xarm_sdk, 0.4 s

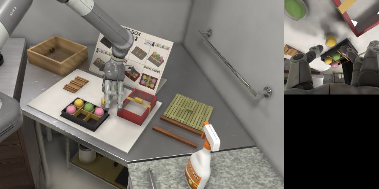R 547 -169 89, -17 13 -98, -69 -73 3, 53, tips 0 -39 176, 30 119 162, 0 37 178, -30 122 159. Camera -260 -666 845, 73 29 -62, 45 -88 12
arm.set_servo_cartesian([546.9, -169.1, 88.5, 178.5, 12.3, -43.7])
arm.set_gripper_position(297)
arm.move_thumb(0.0, -39.2, 175.7)
arm.move_index(30.3, 118.5, 162.3)
arm.move_middle(0.0, 37.3, 178.3)
arm.move_ring(-30.3, 122.5, 159.0)

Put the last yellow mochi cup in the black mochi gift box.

arm.set_servo_cartesian([545.6, -169.4, 65.4, 178.5, 12.4, -43.8])
arm.set_gripper_position(302)
arm.move_thumb(0.0, -39.7, 175.7)
arm.move_index(30.3, 124.4, 156.5)
arm.move_middle(0.0, 36.6, 178.2)
arm.move_ring(-30.3, 125.6, 155.9)
